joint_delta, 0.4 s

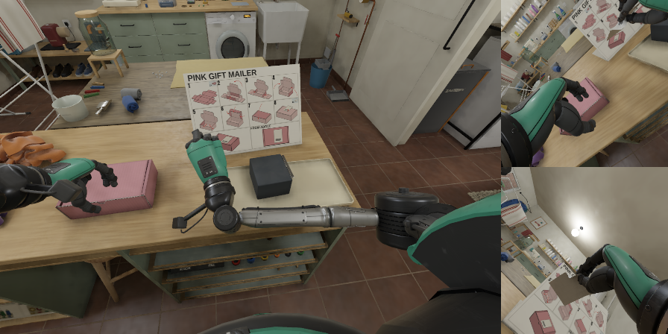R joints 38 33 -77 108 112 71 -96, 518 -42 219, 94 -14 -30, 33 25 91, 0, tips 15 40 123, 23 50 125, 6 51 124, -10 43 56, -22 41 51. L joints 42 70 -51 127 49 -56 37, 452 195 184, 10 -4 -99, -93 35 -11, 50, tips 15 -14 124, 24 -79 126, 6 -79 125, -10 -40 66, -22 -39 60. Torso joints 364. Base. Head -19 46. Camera 87 -27 572, 64 -22 -73, -32 -95 1

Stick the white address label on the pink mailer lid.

R500499500499500500500500t501506498i499496499m500499499r500500500l500500500 L500500500499501501499501t500500500i500500500m500500500r500500500l500500500 B512604476 E500500
